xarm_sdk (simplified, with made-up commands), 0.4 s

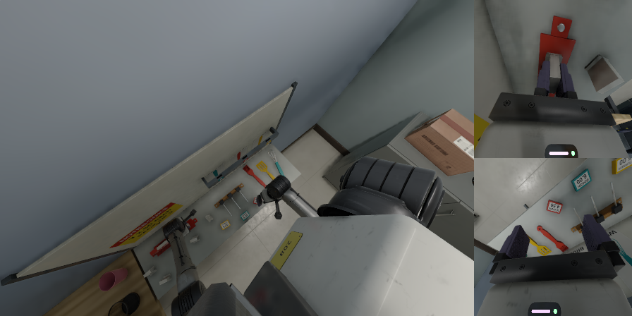R 139 -217 209, -6 22 -97, 57 81 14, 94. L 395 186 45, 0 0 -100, -98 17 0, 14. Base. Camera 197 -42 1036, 24 -27 -93, -75 -66 0
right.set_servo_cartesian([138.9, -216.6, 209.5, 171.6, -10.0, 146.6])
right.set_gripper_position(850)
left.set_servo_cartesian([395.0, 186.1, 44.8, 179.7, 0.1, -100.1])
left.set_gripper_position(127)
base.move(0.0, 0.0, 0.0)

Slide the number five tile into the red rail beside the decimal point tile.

right.set_servo_cartesian([138.8, -216.7, 209.2, 171.6, -10.0, 146.6])
left.set_servo_cartesian([404.7, 242.2, 44.8, 179.9, 0.1, -100.1])
left.set_gripper_position(0)
